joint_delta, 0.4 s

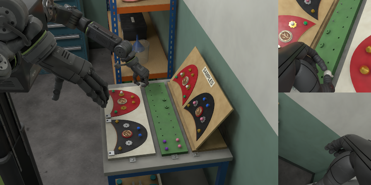R joints 37 122 -8 118 116 -70 20, 365 -388 546, 0 0 -100, 100 0 0, 81, tips 13 -10 103, 18 89 104, 3 90 105, -11 90 102, -24 88 86. L joints 6 64 -36 97 59 -31 -2, 445 346 42, 0 0 -100, -91 41 0, 4, tips 15 -26 91, 16 -47 92, 6 -37 58, -8 -35 52, -18 -34 47. Torso joints 904. Base. Camera 517 -871 923, -5 80 -60, 100 5 -2

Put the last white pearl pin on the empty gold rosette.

R499500501500500500500500 L374432549682203403739496t500497499i500502499m500500501r500500500l501500500 B500500500
